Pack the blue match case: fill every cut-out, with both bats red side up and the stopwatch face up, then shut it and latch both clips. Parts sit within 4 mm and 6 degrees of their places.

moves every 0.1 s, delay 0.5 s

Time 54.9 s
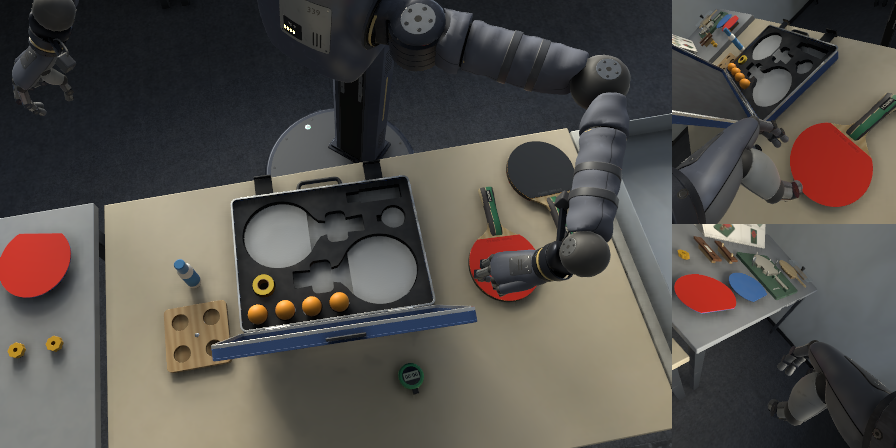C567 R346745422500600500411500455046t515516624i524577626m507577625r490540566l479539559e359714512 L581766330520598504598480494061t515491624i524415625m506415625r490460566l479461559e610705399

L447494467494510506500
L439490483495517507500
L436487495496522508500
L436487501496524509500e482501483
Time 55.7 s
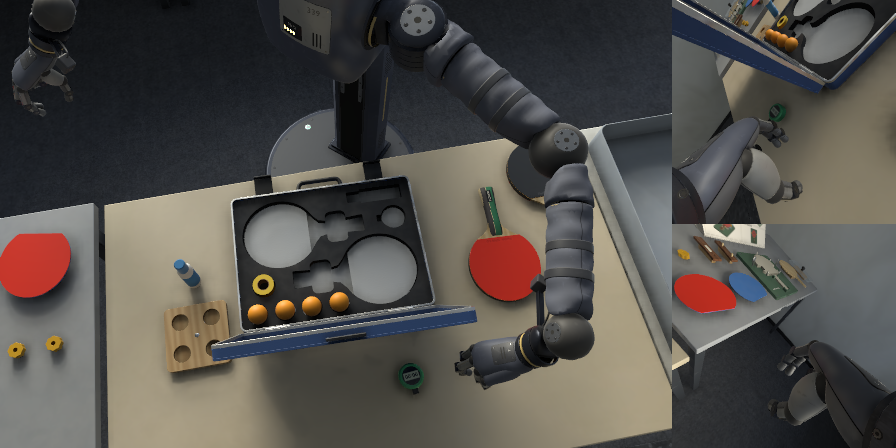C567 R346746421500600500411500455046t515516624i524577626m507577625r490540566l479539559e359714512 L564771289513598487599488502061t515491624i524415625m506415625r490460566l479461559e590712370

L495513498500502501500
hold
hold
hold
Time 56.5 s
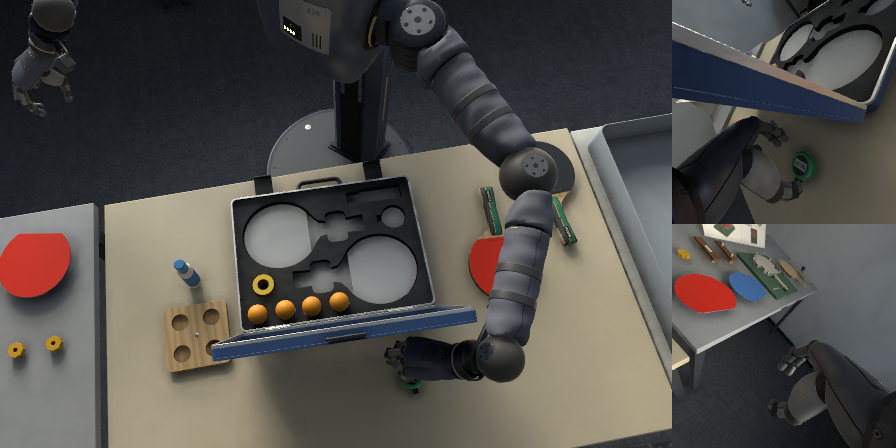C567 R346745421500600500411500455046t515516624i524577626m507577625r490540566l479539559e359714512 L533772289492598481593500464061t515491624i524415625m506415625r490460566l479461559e578715361

L499511499
L498521497
L498523497
L498519497
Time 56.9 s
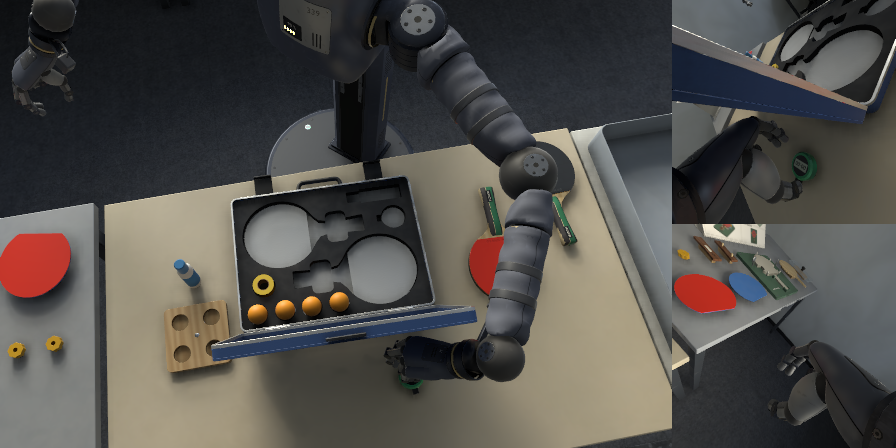C567 R346746421500600500411500455046t515516624i524577626m507577625r490540566l479539559e359714512 L533772289492598481593500464061t515491624i524415625m506415625r490460566l479461559e578715361

L499516498
L499513499
L499508499
hold
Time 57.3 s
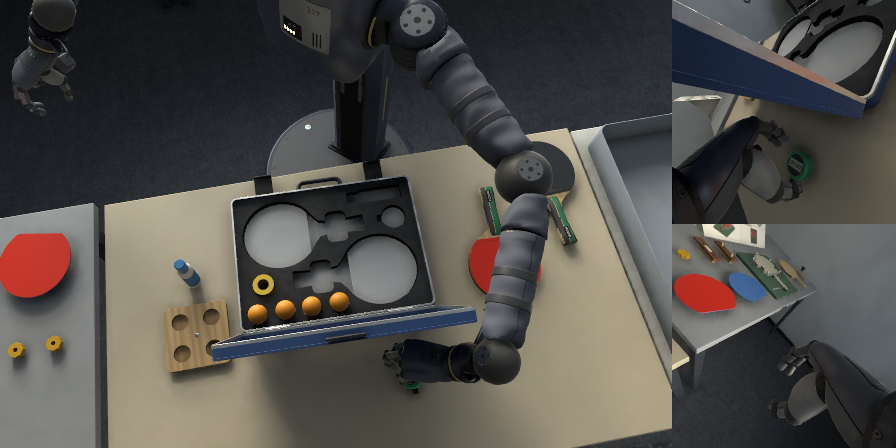C567 R346745421500600500411500455046t515516624i524577626m507577625r490540566l479539559e359714512 L532777288492598481593500464061t515491624i524415625m506415625r490460566l479461559e576717360

hold
hold
hold
Lt500495500i500504500m500504500
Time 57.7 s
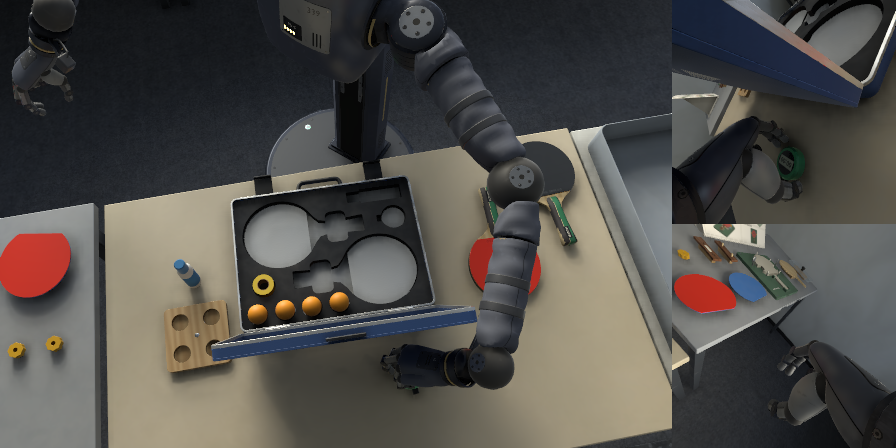C567 R346745421500600500411500455046t515516624i524577626m507577625r490540566l479539559e359714512 L532784288492598481593500464061t515491624i524415625m506415625r490460566l479461559e573720359

Li500505500m500505500
Lt500495500i500505500m500505500
Lt500496500i500505500m500505500
Lt500496500i500505500m500505500
Lt500496500i500505500m500505500
Lt500501500i500505500m500502500
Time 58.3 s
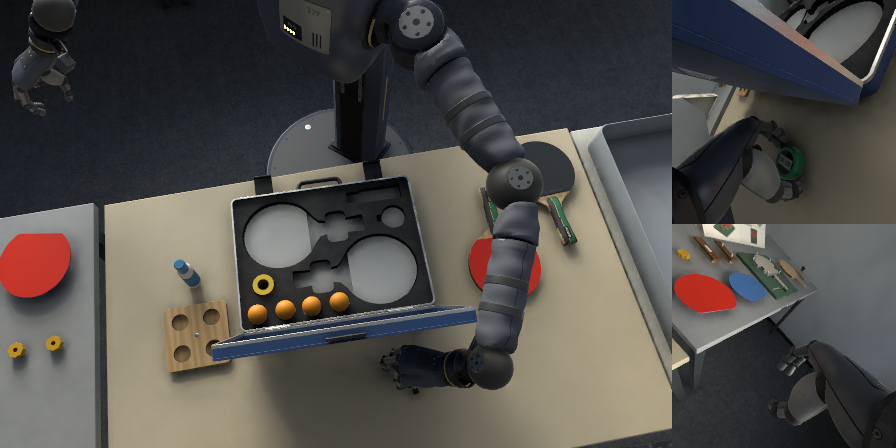C567 R346745421500600500411500455046t515516624i524577626m507577625r490540566l479539559e359714512 L532784287492598481593500464060t515491624i524416625m506416625r490460566l479461559e573720359

Li500502500m501500500
Lt500495499m500502499
Lt500489499i500502500m500504499r500499498l500499498
L500497500t501486498i499504499m500506498r500500497l501500497
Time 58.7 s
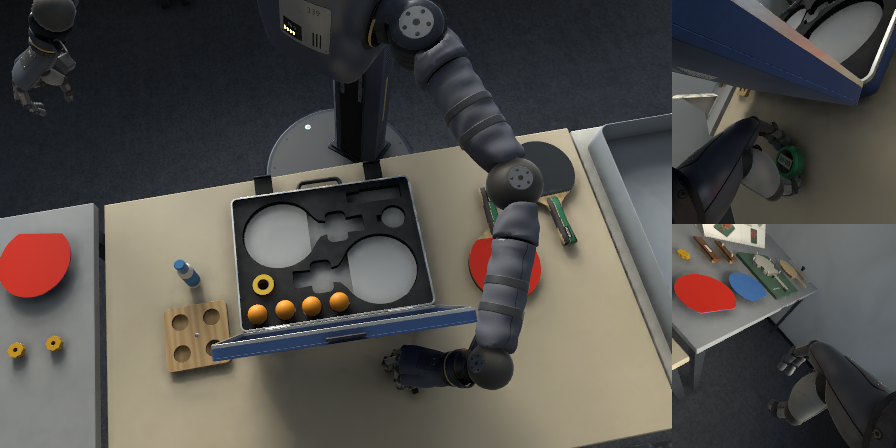C567 R346745421500600500411500455046t515516624i524577626m507577625r490540566l479539559e359714512 L532784287492598481593500464047t515485624i524423625m506422625r490460566l479461559e573720359

L501485500t501488499i499505499r500500497l501500497
L505473501500500499500t500488499i499506499m500507499r500500497l501499497
L519472504502499498500r500500497l501500498
L536478507504498497500r500500497l500500498
L552491509505496496500m500507498r500500497l500500498
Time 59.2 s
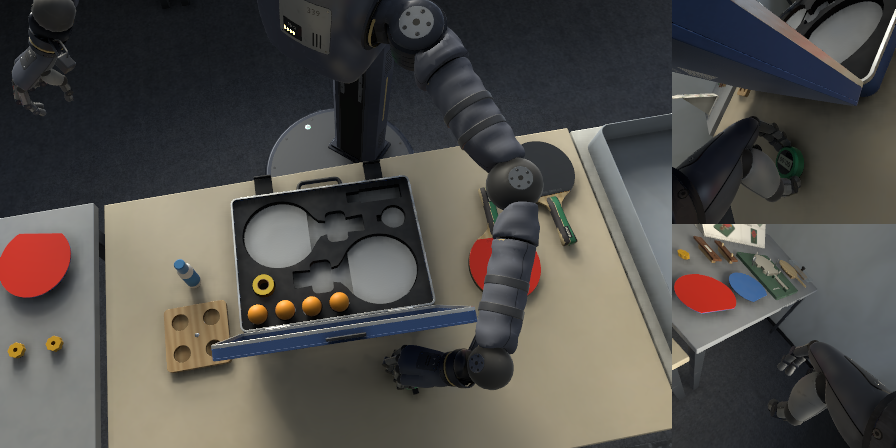C567 R346745421500600500411500455046t515516624i524577626m507577625r490540566l479539559e359714512 L532784287492598481593500464045t515484624i524425626m506424625r490460565l479461559e573720359

L561501511506495495500e514494508
L564505514506496495500t501488498r500499498l500499498e513495509
L563502517506499496500
L558495527504506497500
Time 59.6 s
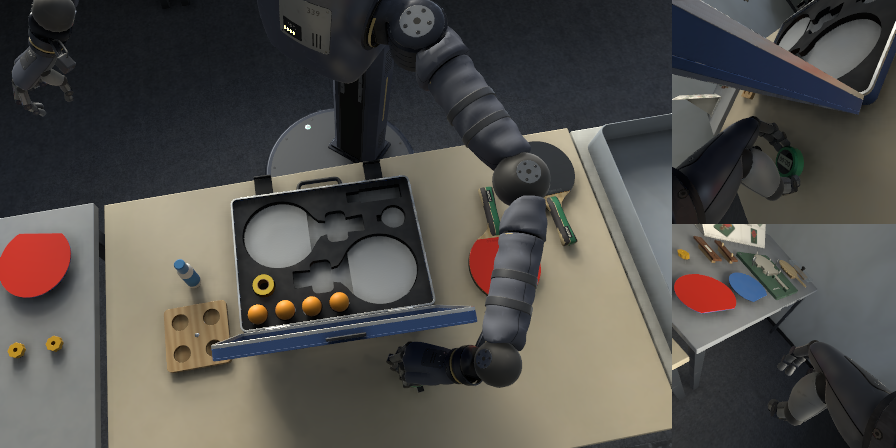C567 R346746421500600500411500455046t515516624i524577626m507577625r490540566l479539559e359714512 L535776288494598482593499464044t515483625i524425625m506424625r490460561l479460555e576717360

L549487538502515499500r499499498l500499499
L536479548500525502500
L521475555499532504500
L498479556498535505500r500498499
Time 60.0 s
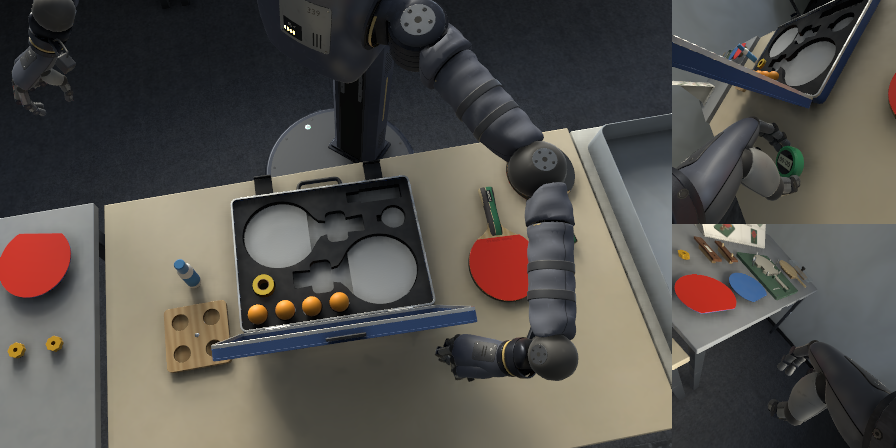C567 R346745421500600500411500455046t515516624i524577626m507577625r490540566l479539559e359714512 L560774293501599489595496470044t515484625i523426625m506425625r491460558l479460553e582714364

L477486555498537505500
L460494550499536506500
L451499545499533506500
L447502542499532505500
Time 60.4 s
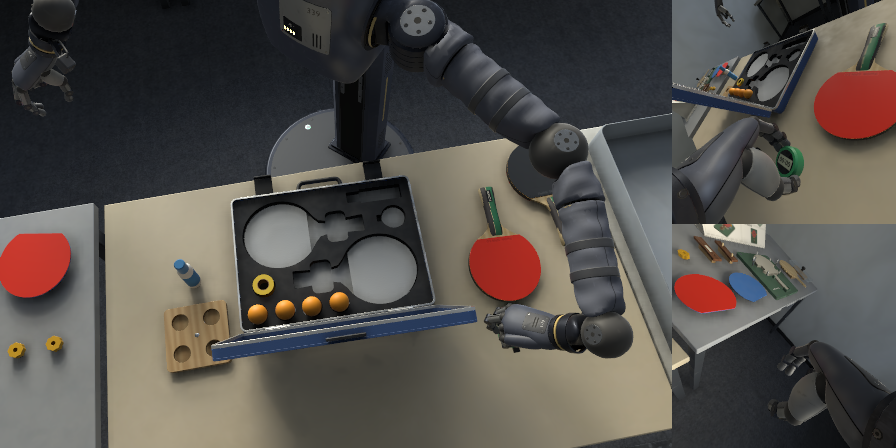C567 R346745421500600500411500455046t515516624i524577626m507577625r490540566l479539559e359714512 L581769308500600492587496451044t516484624i524425625m506425625r490459557l478459551e593712373

L446502542499532505500
L446502543499532506500
L446502543499532506500
L447502542499532506500
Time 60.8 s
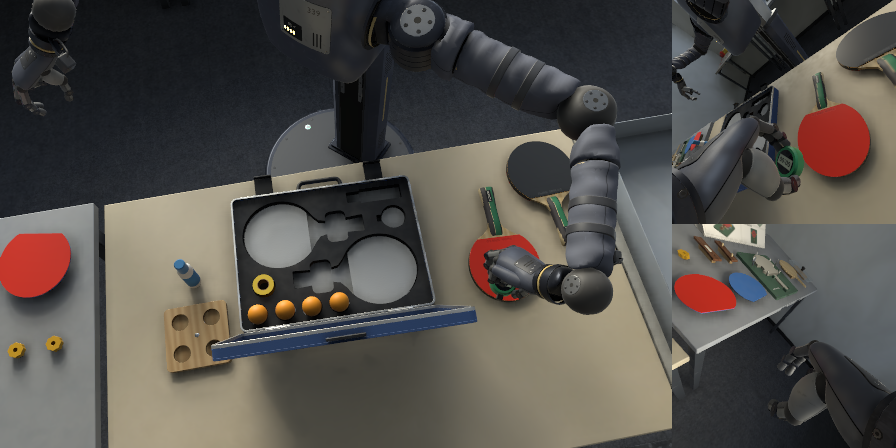C567 R346745422500600500411500455046t515516624i524577626m507577625r490540566l479539559e359714512 L574763331489599491551498414044t516484624i523426625m506425625r490457556l478459551e604707387

L448503540499531505500
L455507535499527505500
L466511527499521504500
L480517516500512503500e488504485
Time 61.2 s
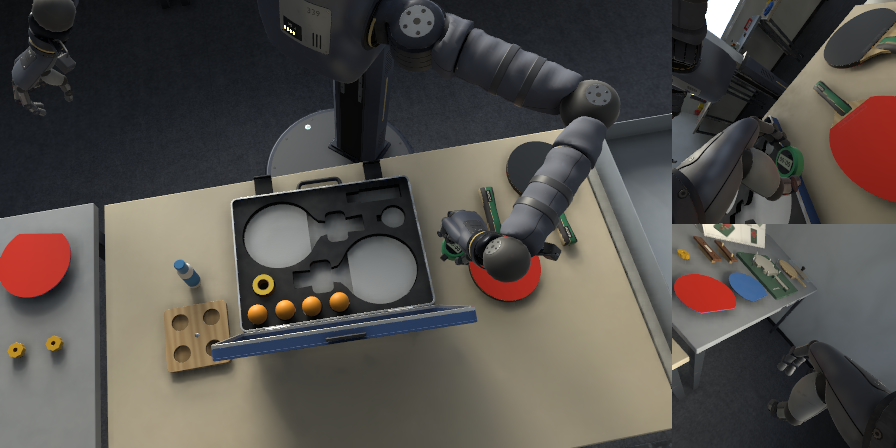C567 R346745421500600500411500455046t515516624i524577626m507577625r490540566l479539559e359714512 L552764349479598497507498400044t516484624i523426625m506425625r490457556l478459551e605707388

L491520508500505502500e493502491
L497513502e498501497
Le499501499
L500500500500500500500
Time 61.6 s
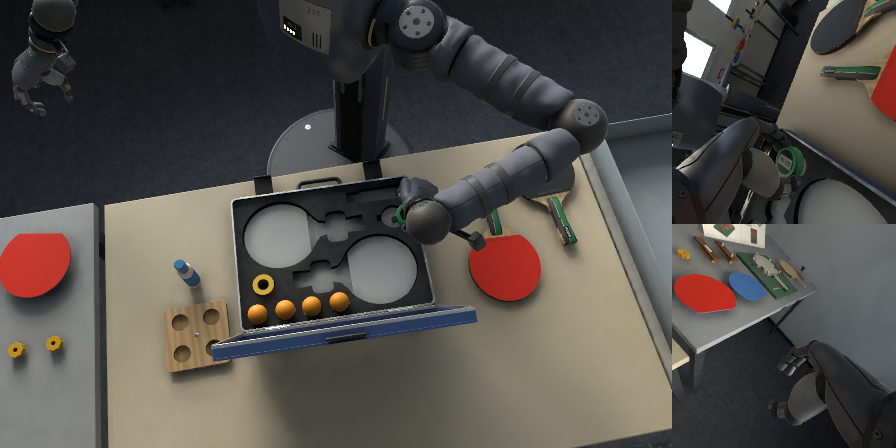C567 R346746421500600500411500455046t515516624i524577626m507577625r490540566l479539559e359714512 L531766366473596505464495407044t516484624i523426625m506425625r490457556l478459551e599710379

hold
hold
hold
L501505499499501504500
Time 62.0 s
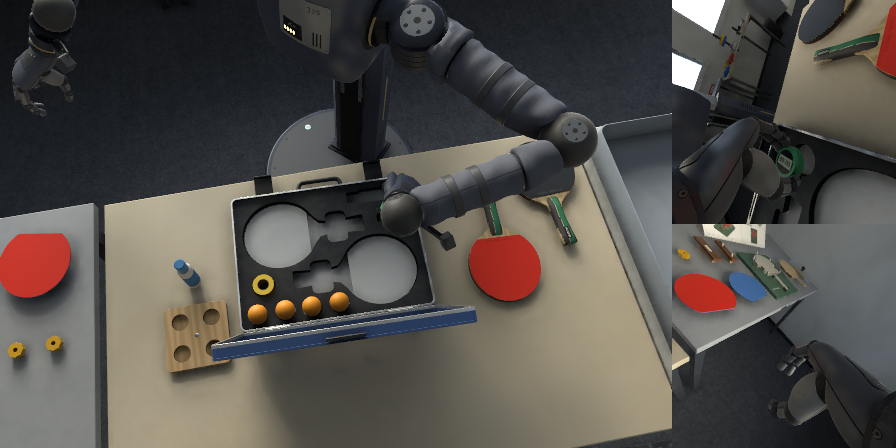C567 R346746421500600500411500455046t515516624i524577626m507577625r490540566l479539559e359714512 L526772371471596508453494412044t516484624i523426625m506425625r490457556l478459551e595711375

L503510499499501508500
L504510500499501507500
L503506501500500504500
L502503501
L503501500500500500500t499488498m500506499
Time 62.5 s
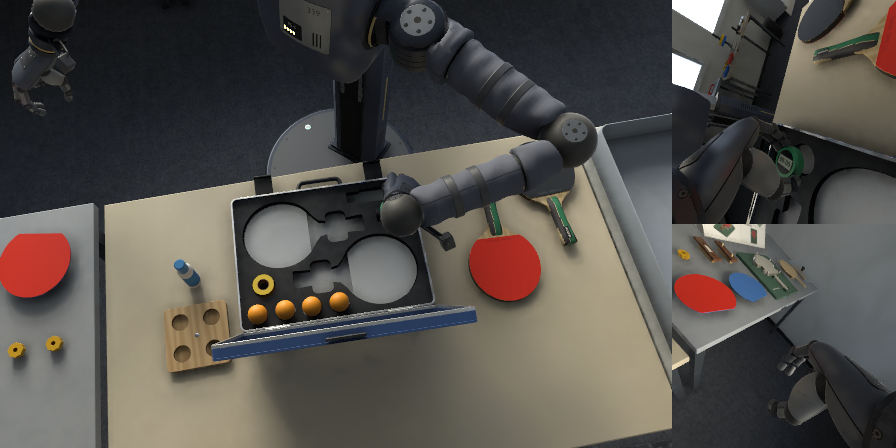C567 R346745421500600500411500455046t515516624i524577626m507577625r490540566l479539559e359714512 L526773371472596508453494412044t516484624i524426625m506425625r490457556l478459551e595711375

L503500500500500498500
L503500501500500496500
L501501500501500492500
L498501500502500490500
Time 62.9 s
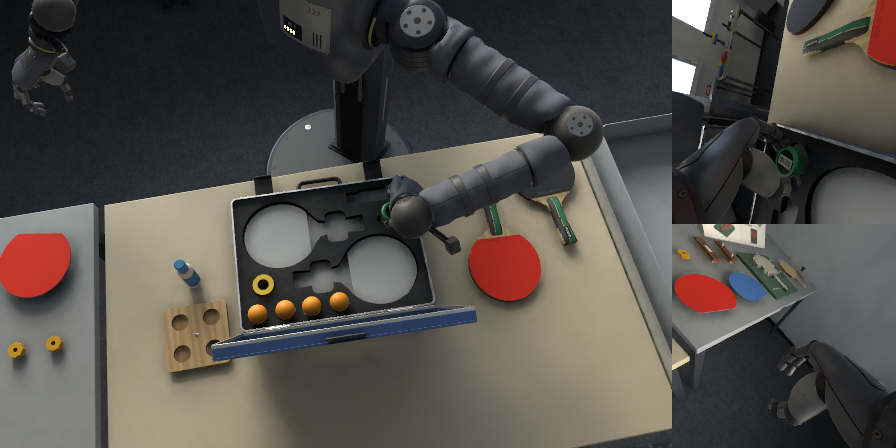C567 R346745421500600500411500455046t515516624i524577626m507577625r490540566l479539559e359714512 L526776371463593507453488412044t516484624i523426625m506425625r490457556l478459551e598711378

L496501499502500489500
L496501500501500491500
L498501500500500495500
L500500500500500498500
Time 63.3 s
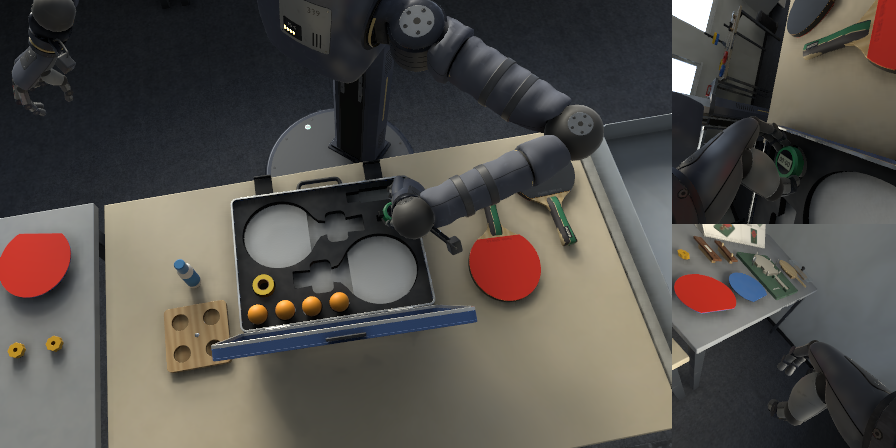C567 R346745421500600500411500455046t515516624i524577626m507577625r490540566l479539559e359714512 L528776371465594508453490412044t515484624i524425625m506424626r490457556l478459551e598711378

Lt501488498
hold
R501499498501499500500 Lt501491499i500504500m500505499
R506495486506496500500 Lt500497500i500501500m500502500
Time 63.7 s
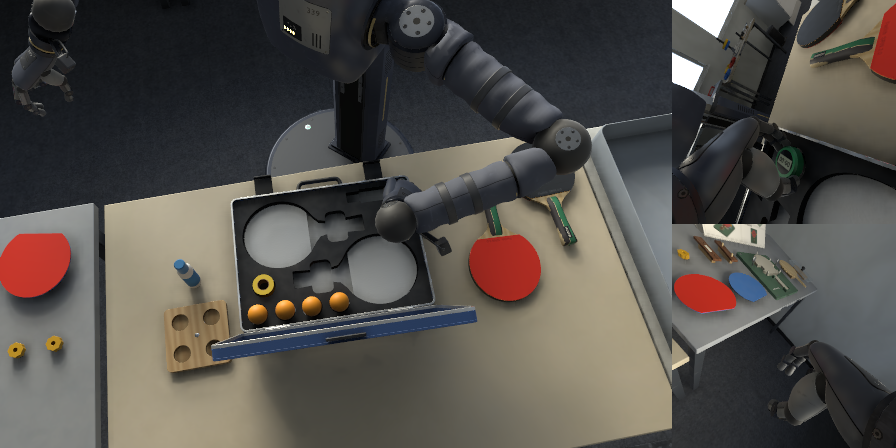C567 R346746421500600500411500455046t515516624i524577626m507577625r490540566l479539559e359714512 L527777371479597510452499412044t514484624i524425625m506424626r490457556l478459551e592713372

R513490472513491499500 Lt500501500i500499500m500499500
R522488456517483499500 L500499499t500502500i500498500m500498500
R531488446518476499500 L500496499t500503500i500497500m500497500
R539491445513469498500 L500486500t500504500i500496500m500496500
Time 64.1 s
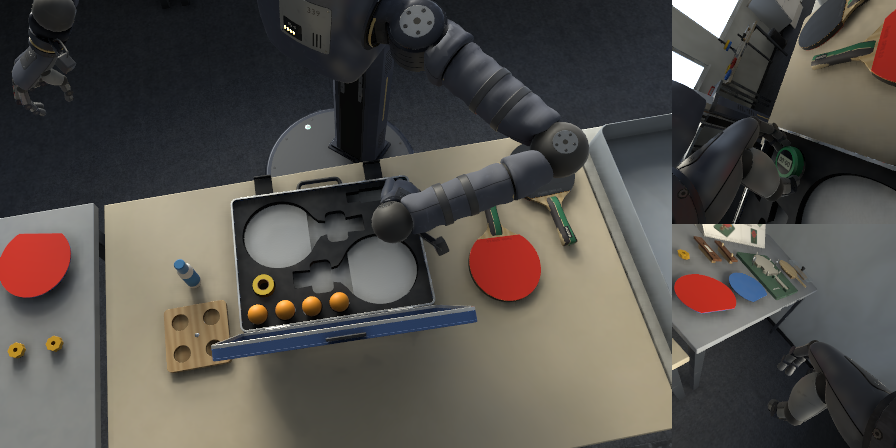C567 R346745421500600500411500455046t515516624i524577626m507577625r490540566l479539559e359714512 L527777371481598510452500412044t515483624i524425625m506424626r490457556l478459551e592713372

R543496450506465497500e507497452 L499475500500498500500t500503500i500495500m500496500r500502504l500501502
R544502456498462495500e506501471 L495468497499488499500l500502505
R544506461493461493500 L490468494498478498500r500502507l500501504
R544509463491461492500 L486474490497469498500r500500504
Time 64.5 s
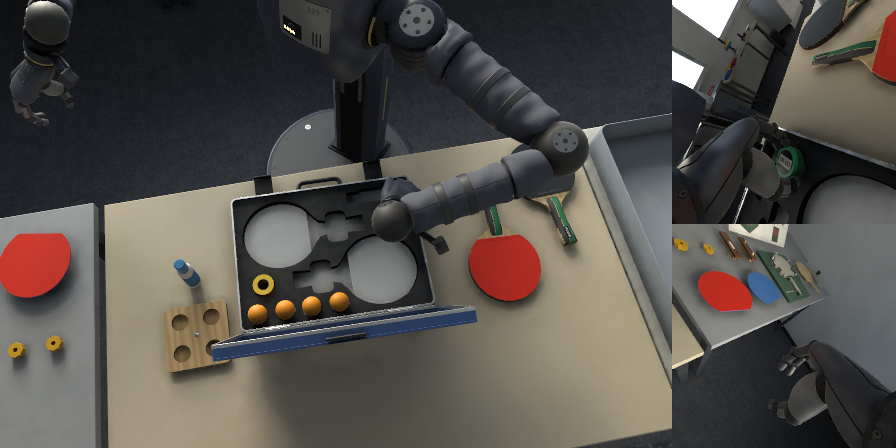C567 R351742411500599516418509444046t515516624i524577626m507577625r490540566l479539559e357715494 L527777371481598510452500412047t515485624i524424626m506423626r490457556l478459551e592713372

R543508463490462492500 L483482487496463497500r500500504l501500502
R542508463491463492500 L482486486496461497500r500500502
R540508464491464492500 L481486486496460497500t500499500r500500502l500500502
R534507470492469493500 L480486486497460498500r500500502l500500502
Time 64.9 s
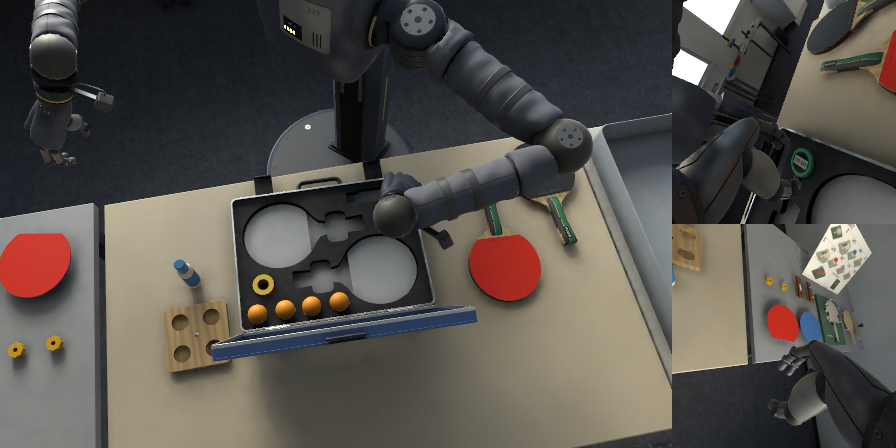C567 R368740389493597525455520413046t515516624i524577626m507577625r490540566l479539559e359714472 L526768370481598508459499409055t515489624i524419626m506418626r490459559l478460553e593711373

R525506478494477494500 L479487484497460498500
R513503489496488496500 L476487479498460498500r500501501
R504501497498496499500 L472486472500460498500
Re499500501 L467487464503461499500l500501501e483498482
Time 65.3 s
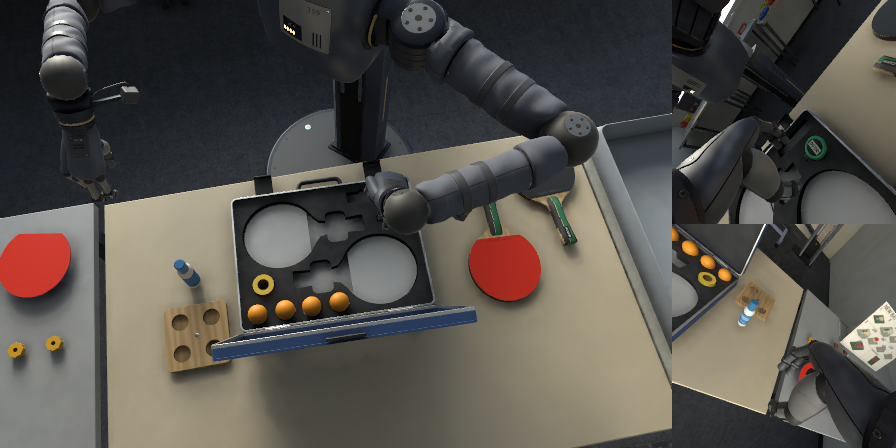C567 R387743373494599510512511401046t515516624i524577626m507577625r490540566l479539559e362719463 L519759364485599493508495400055t515489624i524418626m506418626r490459564l479460557e595710375

L463488457505462501500e478497478
L462489450507464503500e473498476
L462491449508468504500e470499475
R500500500 L468493456507475504500
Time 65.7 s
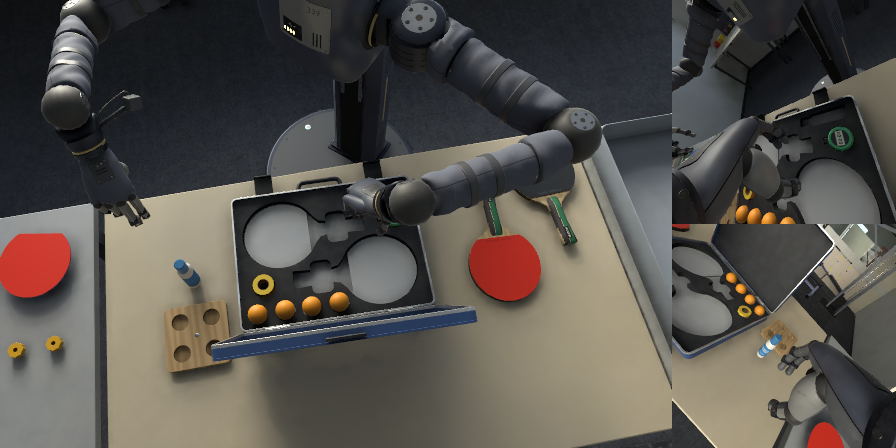C567 R399746362500600500545500411046t515516624i524577626m507577625r490540566l479539559e367724455 L511753357496599484562490423055t515488624i524418626m506418626r490459566l478460559e596709376

L476496467505482503500
L487498482502490501500
hold
L500500500
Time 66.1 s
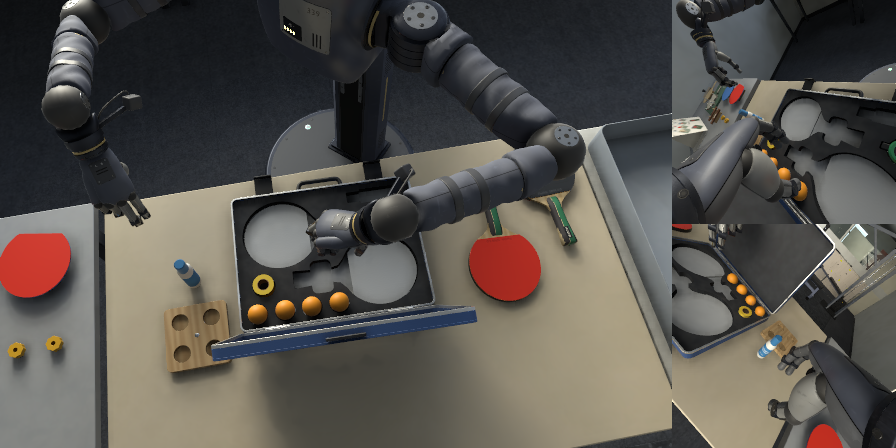C567 R398746363500600500546500411046t515516624i524577626m507577625r490540566l479539559e367724455 L496748339503600491594494467055t515488624i524418626m506418626r490460566l478461560e586708366

hold
hold
B500500504
B500500511
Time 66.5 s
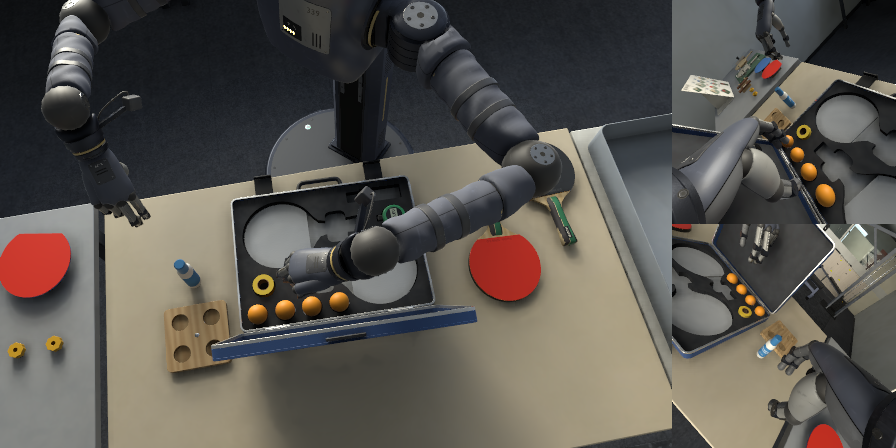C567 R398746362500600500546500411046t515516624i524577626m507577625r490540566l479539559e367724455 L485746325500600500600500494055t515488624i524418626m506418626r490460566l478461560e576708360

B500500521
L502500500 B500500529
R502500499 B500500537
B500500545
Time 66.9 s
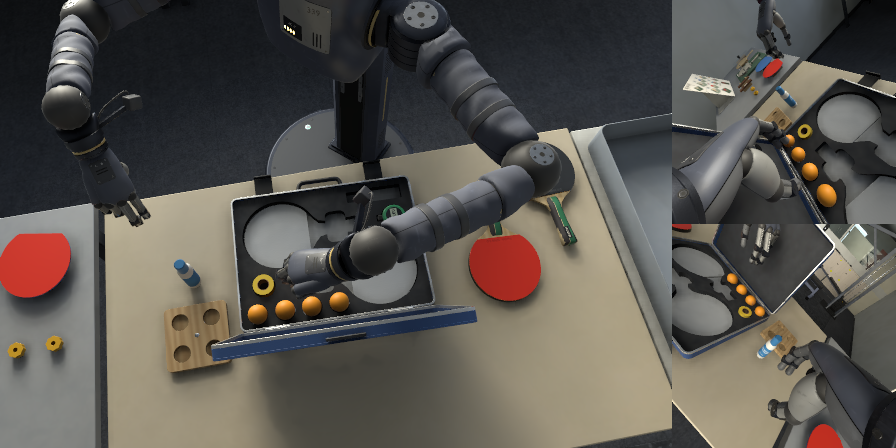C567 R398746363500600500546500411046t515516624i524577626m507577625r490540566l479539559e367724455 L485746325500600500600500495055t515488624i524418626m506418626r490460566l478461560e576708360

B500500552
L501500500 B500500558
R501499500 L501500500500499501500 B500500563
B500500568
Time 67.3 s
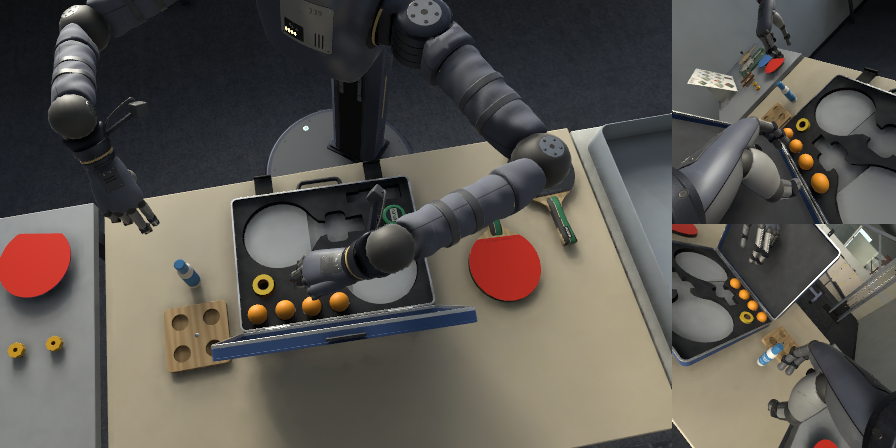C567 R404746357500600500550500414046t515516624i524577626m507577625r490540566l479539559e368724448 L493746325501600500600499500055t515488624i524418626m506418626r490460566l478461560e583708364

L501500501500500500500 B500500573
B500500577
B500500580
R501500500500499500500 B500500583
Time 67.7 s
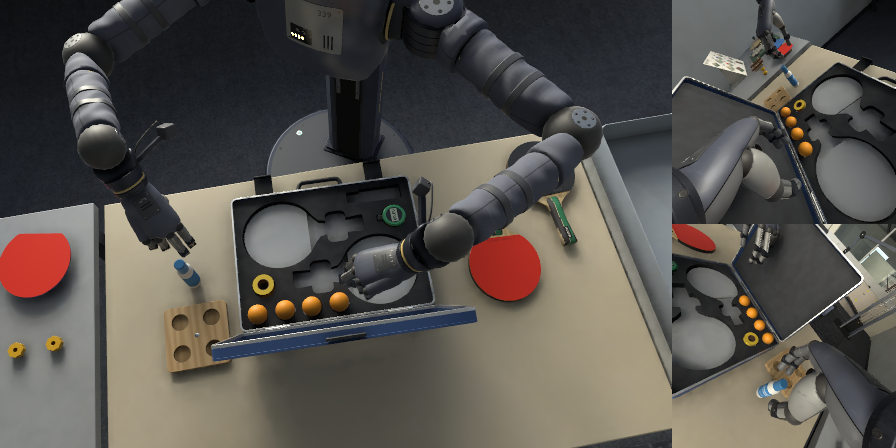C567 R423746345500600500563500422046t515516624i524577626m507577625r490540566l479539559e374724429 L516746326501600500599499515055t515488624i524418626m506418626r490460566l478461560e598708378

B500500584
B500500584
B500500584
L500499501 B500500583
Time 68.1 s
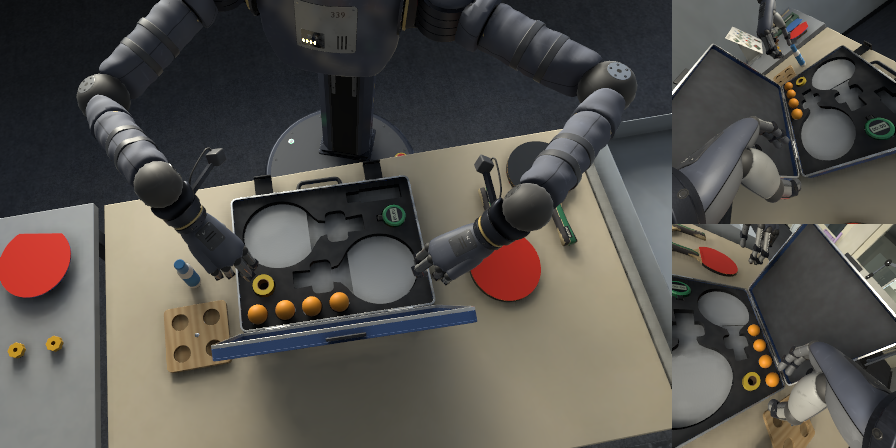C567 R453746332500600500578500437046t515516624i524577626m507577625r490540566l479539559e386724404 L548746334500600500593500536055t515488624i524418626m506418626r490460566l478461560e617708403

B500500581
B500500577
B500500573
B500500569
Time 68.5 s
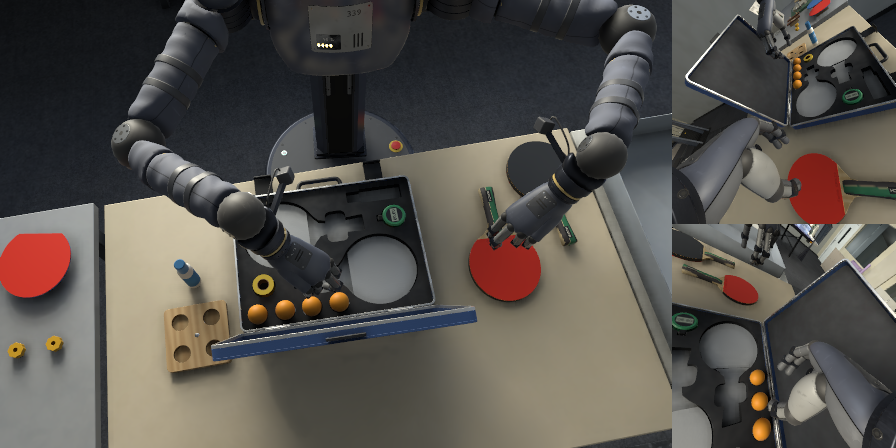C567 R490746326500600500591500459046t515516624i524577626m507577625r490540566l479539559e408724379 L581746351500600500581500558055t515488624i524418626m506418626r490460566l478461560e631708435

L499500499 B500500564
R499500500 B500500558
B500500551
R498500500 B500500544
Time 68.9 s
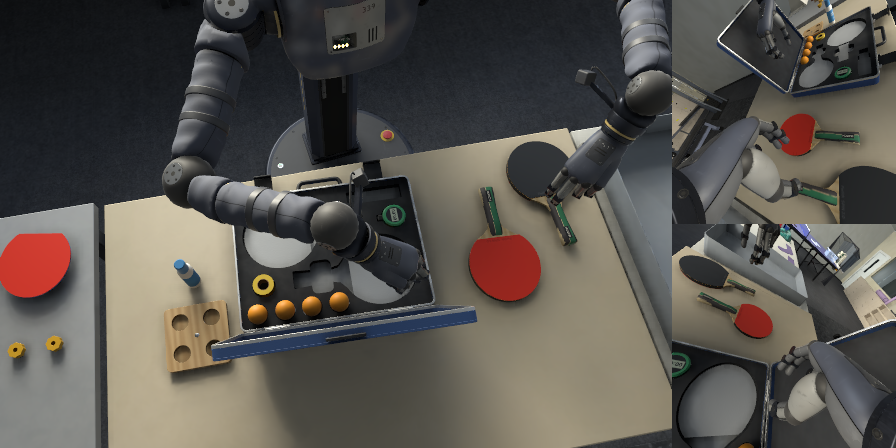C567 R526746329500600500598500482046t515516624i524577626m507577625r490540566l479539559e434724361 L609746375500600500565500576055t515488624i524418626m506418626r490460566l478461560e637708469

L499499499 B500500536
B500500528
R499500499 B500500520
L499500499 B500500512
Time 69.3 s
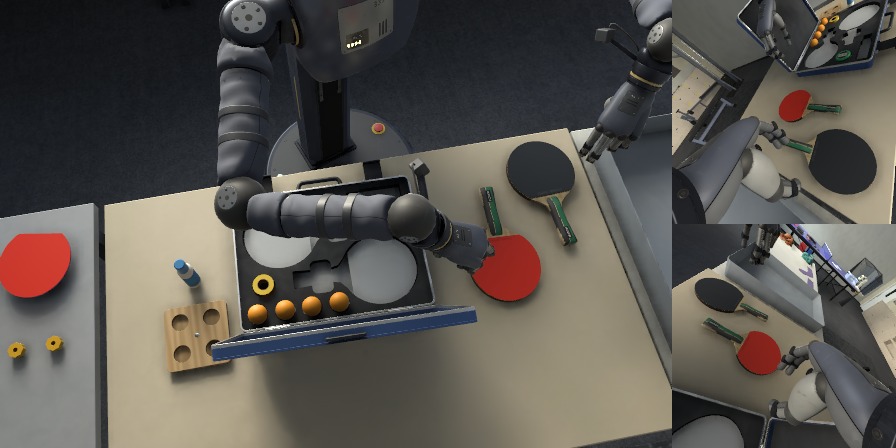C567 R554746338500600500600500502046t515516624i524577626m507577625r490540566l479539559e457724351 L626746399500600500549500587055t515488624i524418626m506418626r490460566l478461560e636708496

R499500499501501500500 B498500505
B488500501
B472500499
R497497503 B458500499
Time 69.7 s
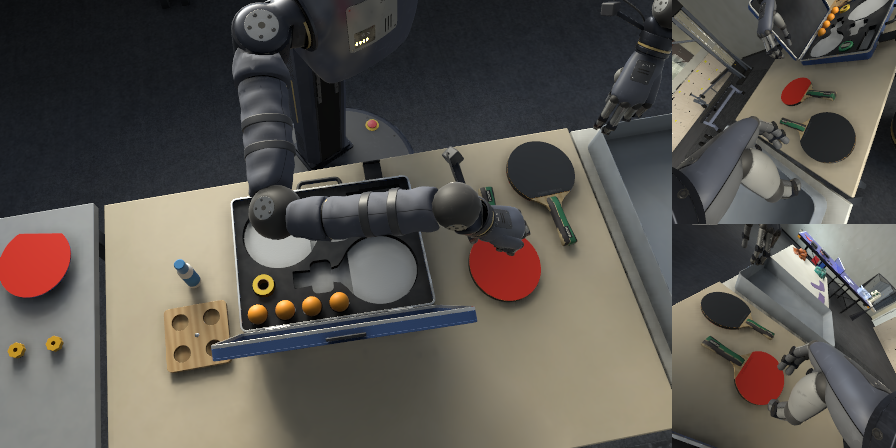C567 R569746345500600500599500513046t515516624i524577626m507577625r490540566l479539559e471724347 L634746414500600500539500592055t515488624i524418626m506418626r490460566l478461560e632708512

B451500499
B453500500
B463500500
R503504496500500500500 B480500500
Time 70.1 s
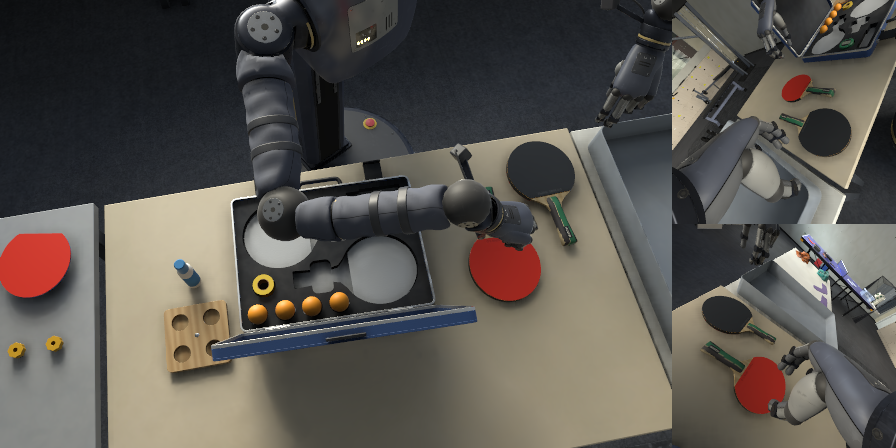C567 R571746348500600501599500514046t515516624i524577626m507577625r490540566l479539559e473724348 L634746417500600500537500593055t515488624i524418626m506418626r490460566l478461560e631708516

B495500496
B501500485
B501500470
R497498500 L497499499 B500500455
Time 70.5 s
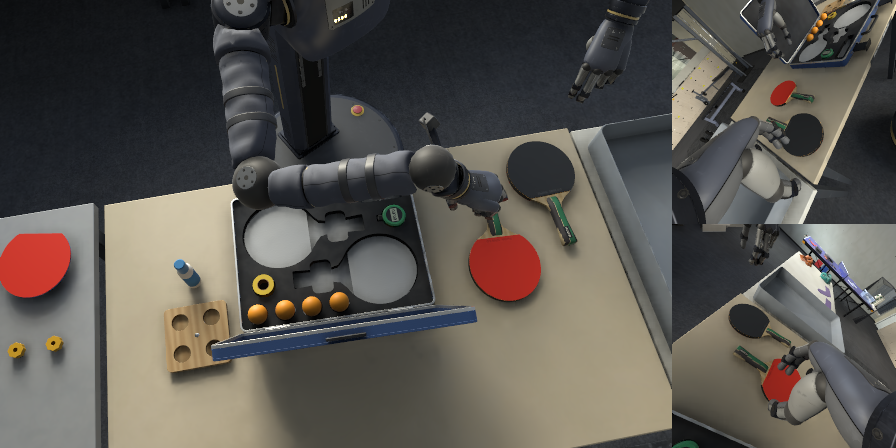C567 R558745364500600500599500514046t515516624i524577626m507577625r490540566l479539559e461724363 L621745434501600500537500593055t515488624i524418626m506418626r490460566l478461560e619708531

R496498500 L496498499500501500500 B500500444
B500500435
B500500429
R499500500 L500500499 B500500426
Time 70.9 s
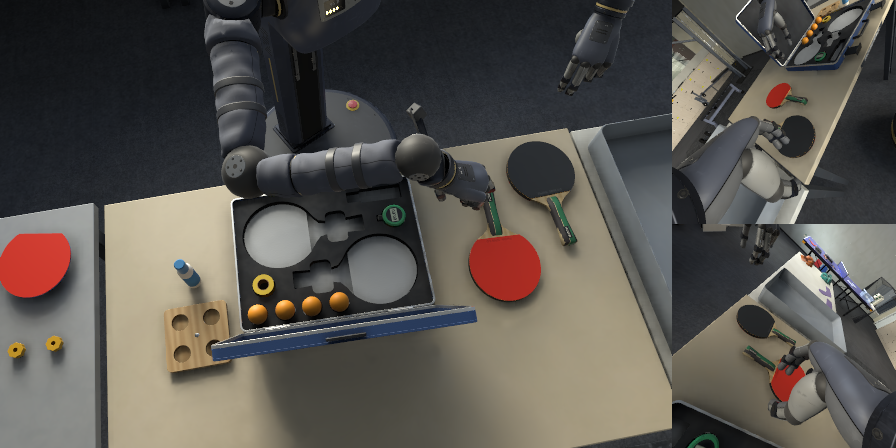C567 R554746366500600500599500513046t515516624i524577626m507577625r490540566l479539559e455724367 L618746434500600500538500592055t515488624i524418626m506418626r490460566l478461560e616708533

B500500427
B500500430
R500500500 B500500437
B500500446
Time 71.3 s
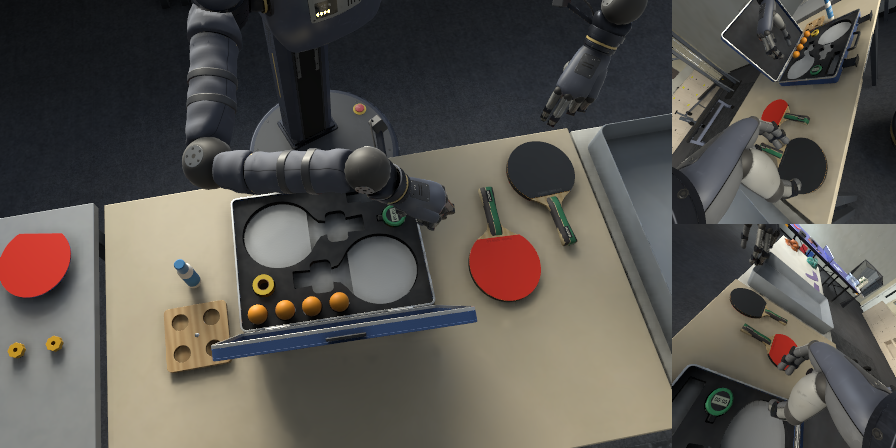C567 R531746356500600500600500497046t515516624i524577626m507577625r490540566l479539559e435724373 L606746413500600500553500585055t515488624i524418626m506418626r490460566l478461560e620708510

R502500500 L501500501 B500500459
B500500472
R502499501 L502500502 B500500487
R502499501
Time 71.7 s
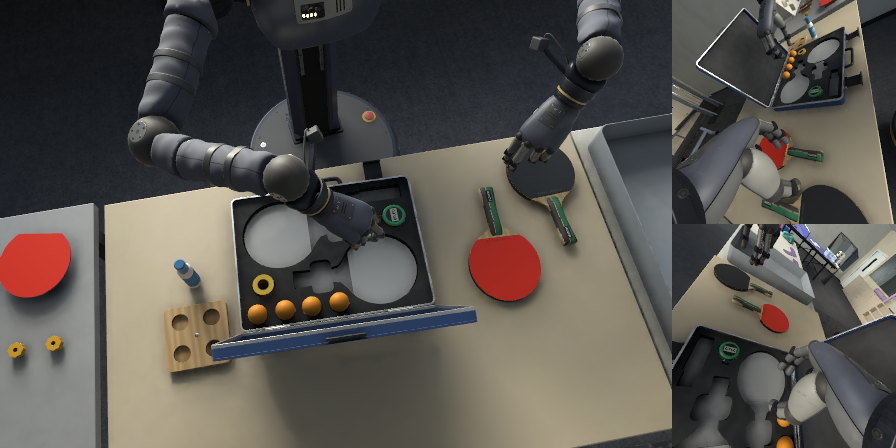C567 R500746348500600500597500475046t515516624i524577626m507577625r490540566l479539559e409724386 L585746388500600500570500571055t515488624i524418626m506418626r490460566l478461560e620708479

L502500501
R501500500
hold
hold
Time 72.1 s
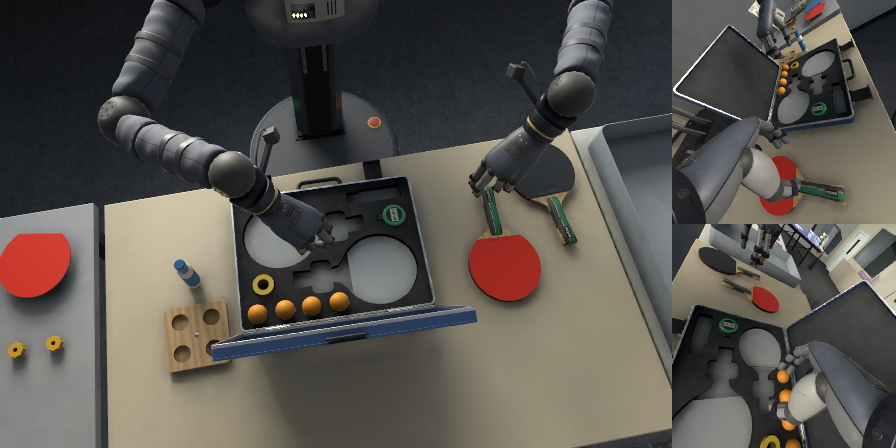C567 R480746346500600500593500463046t515516624i524577626m507577625r490540566l479539559e396724396 L570746375500600500579500561055t515488624i524418626m506418626r490460566l478461560e617708461

hold
hold
R494492496495505505500t500501500m500499500
R486486492489510511500
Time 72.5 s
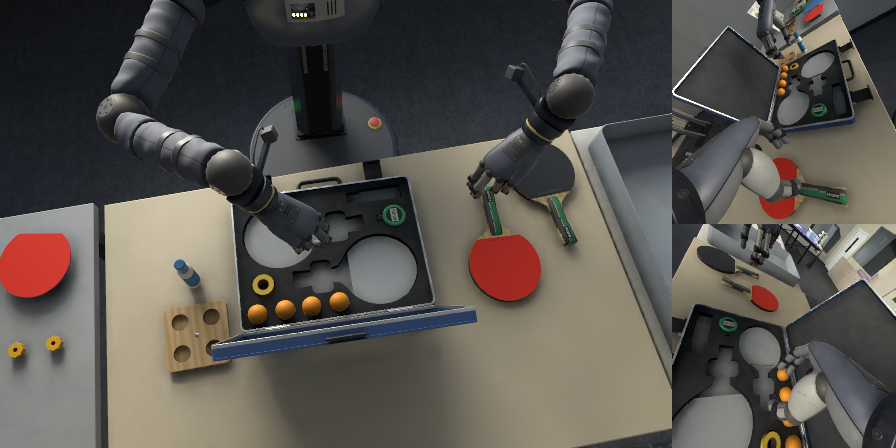C567 R480746347500600500593500462046t515516624i524577626m507577625r490540566l479539559e395724396 L570746375500600500579500561055t515488624i524418626m506418626r490460566l478461560e617708461

R475490492482515517500
R467501494478519522500
R460516498476521524500
R455529502475521525500
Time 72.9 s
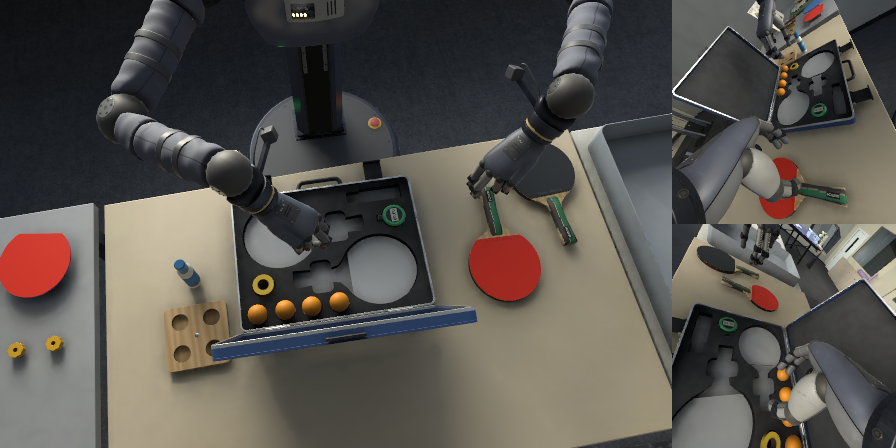C567 R480746346499600499592500462046t515516624i524577626m507577625r490540566l479539559e396724396 L570746375500600500579500561055t515488624i524418626m506418626r490460566l478461560e617708461

R453538504475522525500
R454539504476522524500
R457536503478519522500
R461532501481516519500
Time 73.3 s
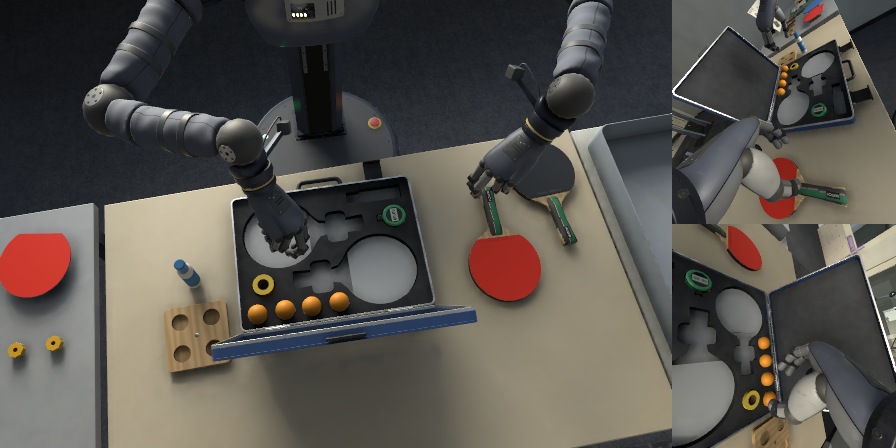C567 R467743342470592476579510439045t515517624i524577626m507576625r490540566l479539559e392718397 L570746375500600500579500561055t515488624i524418626m506418626r490460566l478461560e617708461

R467525497488510512500e497510504
R475518495495505506500
R486509496
R495503499
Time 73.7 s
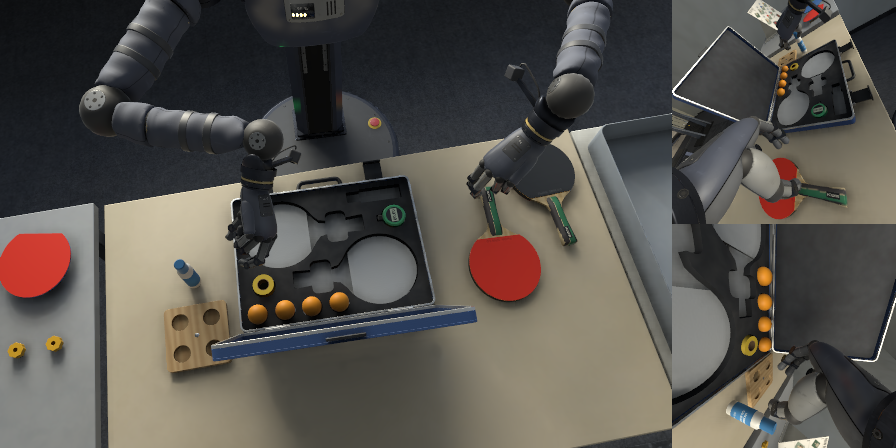C567 R446757343432564464552506415044t515517624i524577626m507576625r490540566l479539559e388722399 L570746375500600500579500561055t515488624i524418626m506418626r490460566l478461560e617708461

hold
hold
hold
hold
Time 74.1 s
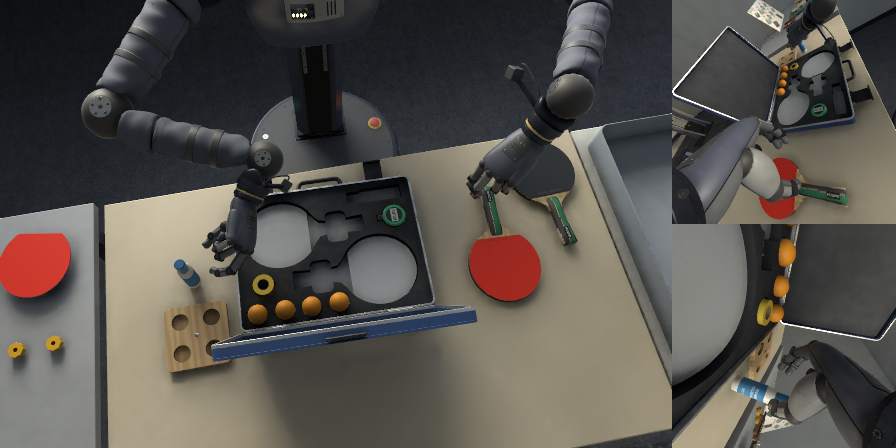C567 R433766342419547465540500408044t515517624i524577626m507576625r490540566l479539559e386727401 L570746375500600500579500561055t515488624i524418626m506418626r490460566l478461560e617708461

hold
R490507496
R479513492
R476514491
R480512492
R485510494
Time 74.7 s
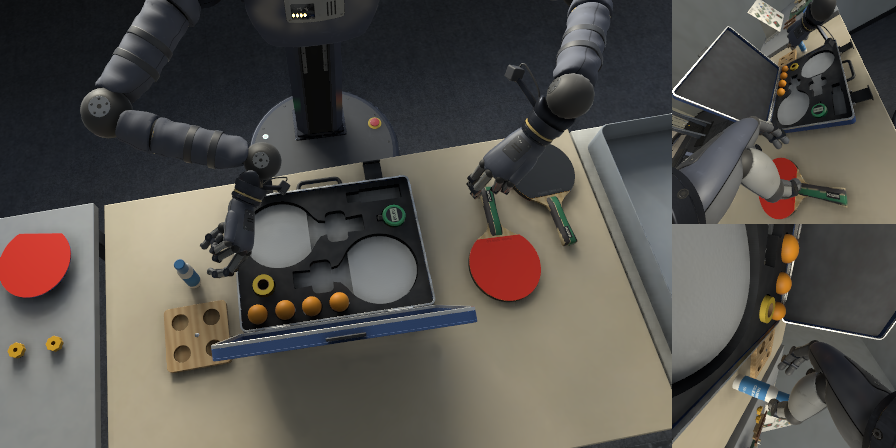C567 R432766342419547465540500408044t515517624i524577626m507576625r490540566l479539559e386727402 L570746375500600500579500561055t515488624i524418626m506418626r490460566l478461560e617708461

R488508495
R492504497
hold
hold
